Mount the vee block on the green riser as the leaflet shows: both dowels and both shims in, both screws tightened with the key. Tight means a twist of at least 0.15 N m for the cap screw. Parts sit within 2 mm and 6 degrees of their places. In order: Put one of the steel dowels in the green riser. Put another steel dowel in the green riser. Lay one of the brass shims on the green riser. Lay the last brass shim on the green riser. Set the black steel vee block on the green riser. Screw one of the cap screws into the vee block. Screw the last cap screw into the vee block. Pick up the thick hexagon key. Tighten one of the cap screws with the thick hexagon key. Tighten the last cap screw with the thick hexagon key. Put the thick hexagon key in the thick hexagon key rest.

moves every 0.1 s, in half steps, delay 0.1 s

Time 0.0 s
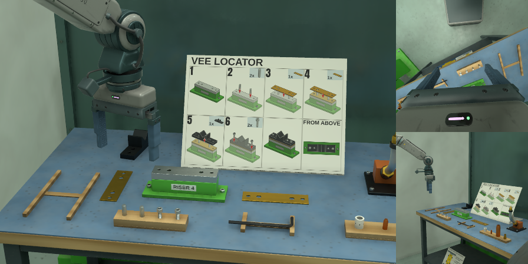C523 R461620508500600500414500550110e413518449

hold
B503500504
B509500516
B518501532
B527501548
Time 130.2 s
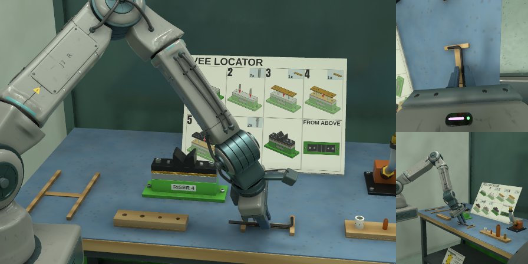C523 R530675531530589535486540410012e457558531

hold
R499498501500500500488
hold
R500500500
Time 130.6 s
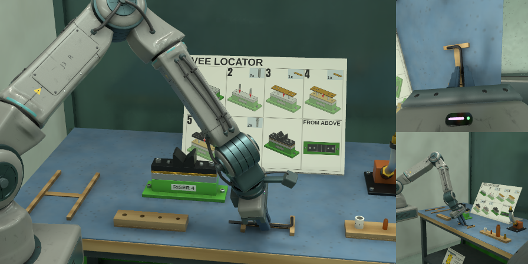C523 R531675532530589535486540410005e457558531

hold
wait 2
R500486500
R497468500497500497500
R496442502485498487500
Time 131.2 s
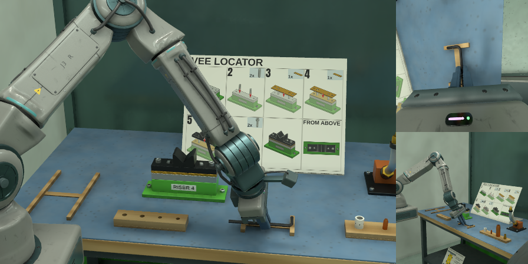C523 R531673532530589535486540409005e455555530

R493426505470492473500e415454520
R488432511454488464500
R486446512444484460500
R485458511437480462500
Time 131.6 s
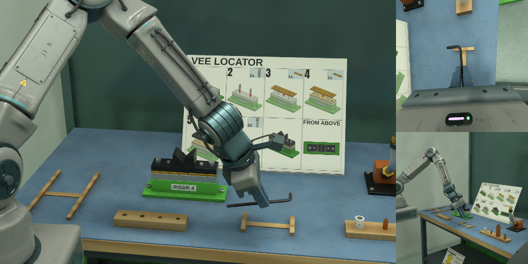C523 R528659533547587515499517402005e435548536

R484464512433476467500e393538571
R482468517433470472500e378582594
R481468524435466477500e373608593
R479470524438460482500e393588562
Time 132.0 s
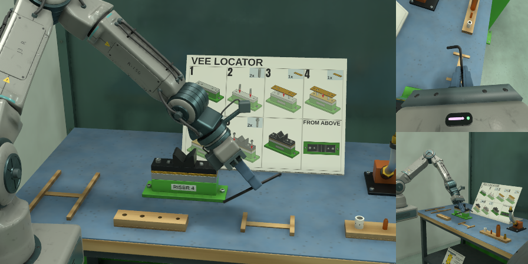C523 R525652536566574488519468407005e410562553

R479474524440454486500
R479480524446446492500
R477486528453442495500
R479490527461438495500e551384419
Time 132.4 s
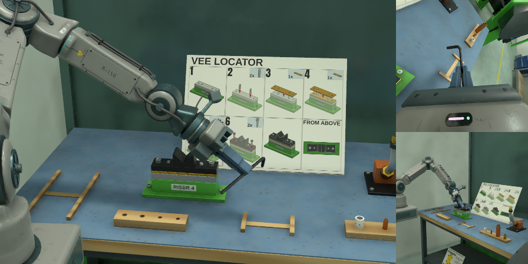C523 R520647541577562484540435436005e401565554

R476492532469432496500e571386406
R477490538477428493500e576406407
R474490541482426490500e574432421
R471494541489426485500e568460440
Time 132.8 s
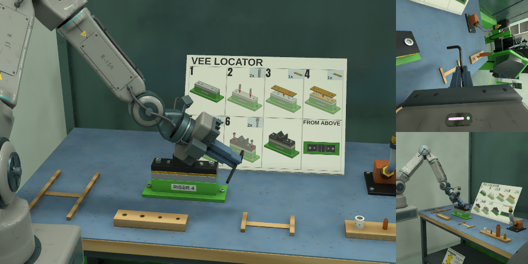C523 R515645547582556510557421479005e413542537

R471498538495430482500
R473504533498444485500
R479506524499462489500
R489506512501480493500
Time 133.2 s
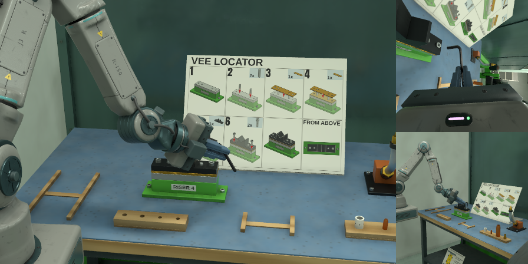C523 R508644556573547549547413513005e427538529

R497504503
hold
hold
hold
hold
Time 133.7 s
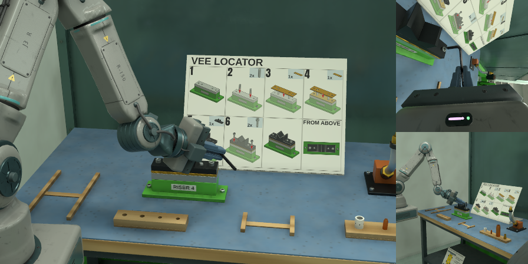C523 R507645557571545553544412515005e428539529

R501500499
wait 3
R499502499499500499500
R499504499498498496500
R499506499500498494500
R500510500
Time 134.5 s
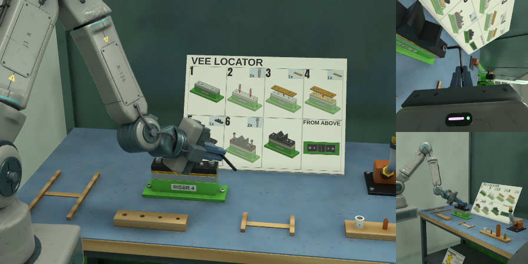C523 R507645557572544554543411516005e428540531

R499510501
R500506500
R501504499
R501502496
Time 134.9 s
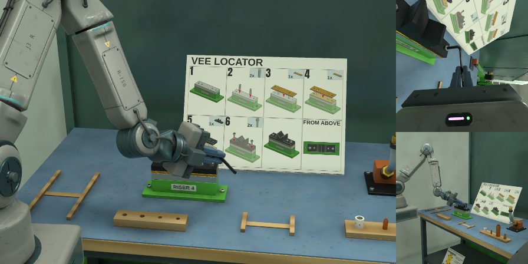C523 R507647557572543554542411516005e429542532

R503502497
R504502501
R502502504
R496502504
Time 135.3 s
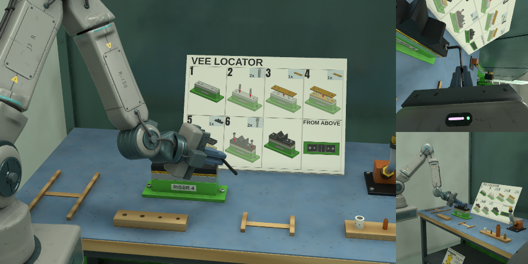C523 R508647557572543554542411516005e429542532

R493502502
R494502497
R500502494
R504502496
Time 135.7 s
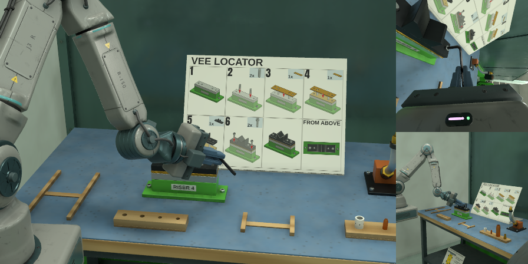C523 R507648557572543554542411516005e429542533

hold
R503502500499502499500
R501504501
R501502501
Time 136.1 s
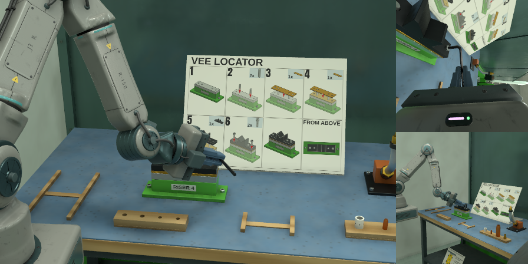C523 R507648557572543554542411516005e429542533

hold
hold
R496498499499516499500e470502516
R488498495499532499500
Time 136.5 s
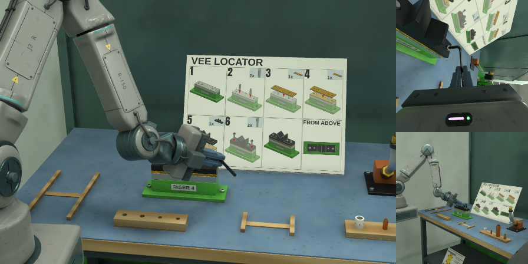C523 R507648557573543553542411516005e429543533

R484498494501536499500
R483500495501536499500
R484500497501536501500
R483498498501536501500e429518522
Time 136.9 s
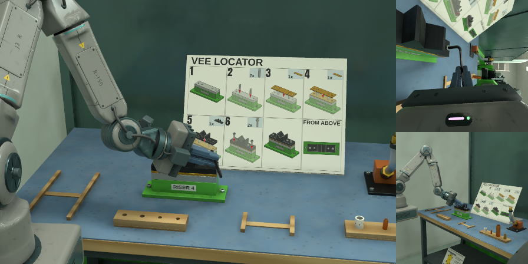C523 R503648556586543527544410503005e412545540

R484498499500534500500
R483498501501534499500
R483498501504534498500
R482496502504534498500
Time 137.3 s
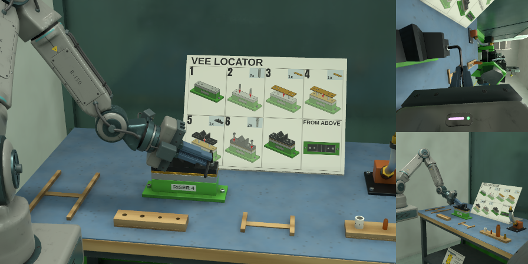C523 R500648556590543506544410493005e400550544

R482496505504534498500
R482496508504536498500
R484496509501536499500
R484498509501532499500
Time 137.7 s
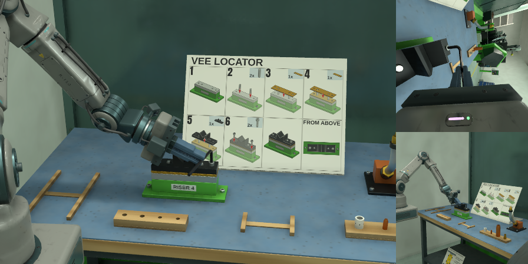C523 R497649557588543481540410481005e392555548

R489498506503520500500
hold
hold
R493498505501510499500
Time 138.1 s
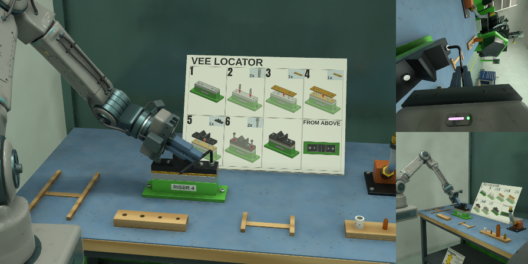C523 R495649558585544471538411476005e397554548

R490498508500518497500
R489498509501522499500
R489498509501520499500
R492498506501512499500
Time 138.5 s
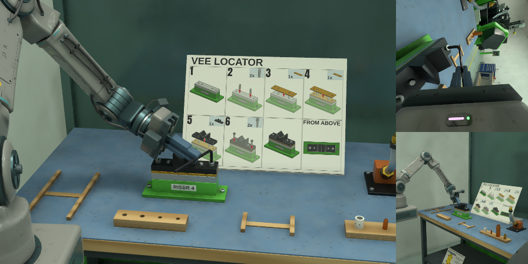C523 R494648559581544460535411472005e400555549

hold
R496498504501502499500
hold
R497498503501500499500
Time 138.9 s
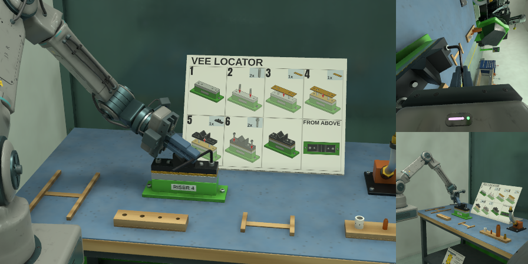C523 R493648559579543458534410471005e401556549

R503498500503488500500
R507498495504478501500
R507498495504482501500
hold
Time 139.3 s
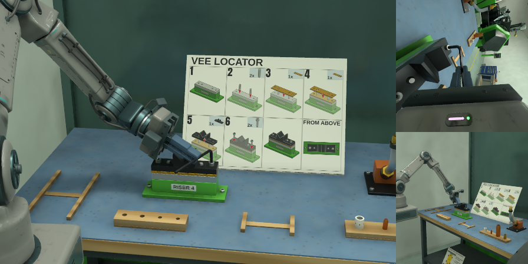C523 R494648558583545467537411473005e399554548

hold
R503494500
R503490500
R501482499e495492493
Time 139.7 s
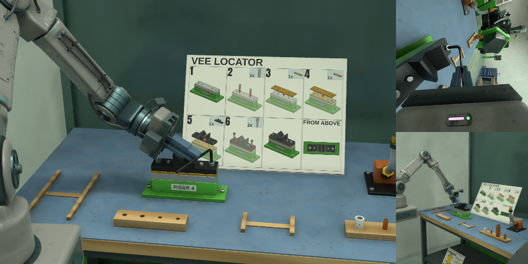C523 R494648558583545468538411473005e399553547

R499474499e492484488
R492452500499492501500e490460467
R482432502500482503500e480438442
R463432505502462504500
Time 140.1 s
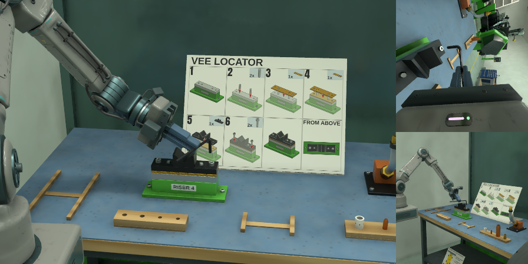C523 R493640559584546472539412475005e397548543

R442450510502444504500
R435482512501440501500
R437510510500444500500
R445534510499452499500
